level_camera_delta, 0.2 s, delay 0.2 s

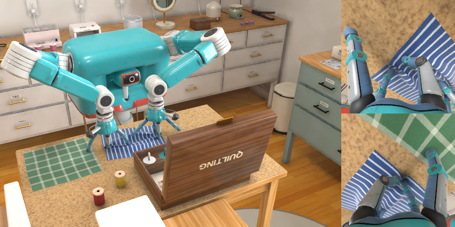R -237 782 1103, 1 100 1, -25 -1 97, 0, tips 0 -2 121, 76 0 122, 0 12 121, -75 0 122. L -57 781 1190, -1 100 1, 24 1 -97, 26, tips 0 19 123, 93 0 111, 0 -20 123, -96 0 109. Base. Camera 794, 0 50 87, 100 0 0

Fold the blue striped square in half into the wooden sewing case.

R500501500500500500499t500509494i500500500m500486492r500500500 L500503500500500500482t500490496i501500499m500512495r502500501 B500500500
